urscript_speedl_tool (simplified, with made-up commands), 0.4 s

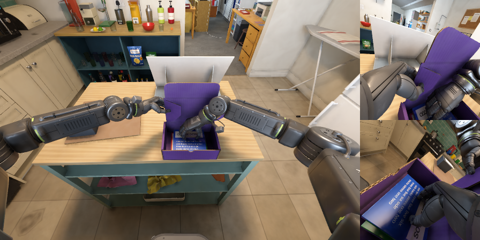R 48 512 373, -1 100 -1, -100 -1 0, 42, tips 13 12 104, 18 66 105, 3 68 105, -11 69 102, -23 72 91. L -42 395 415, 84 53 -13, -15 1 -99, 3, tips 14 -41 97, 17 -57 104, 3 -57 103, -11 -64 102, -23 -65 92. Base. Head 0 47. Camera 1414, 0 73 68, 100 0 0

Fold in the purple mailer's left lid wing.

right: speedl(in_tool([0.000, 0.000, 0.000, 0.00, 0.00, 0.00]), a=5)
right: rq_move(71)
right: set_thumb([0.000, -0.005, 0.001])
right: set_index([-0.002, 0.007, -0.002])
right: set_middle([0.000, 0.006, -0.001])
right: set_ring([0.000, 0.000, 0.000])
right: set_little([0.000, 0.000, 0.000])
left: speedl(in_tool([0.014, -0.022, 0.022, 0.04, -0.01, -0.03]), a=5)
left: rq_move(255)
left: set_thumb([-0.001, -0.007, -0.003])
left: set_index([-0.002, 0.008, -0.002])
left: set_middle([0.002, 0.011, -0.002])
left: set_ring([0.000, 0.022, 0.000])
left: set_little([0.000, 0.024, 0.001])
set_base([0.000, 0.000, 0.000])
set_head([0.00, 0.00])
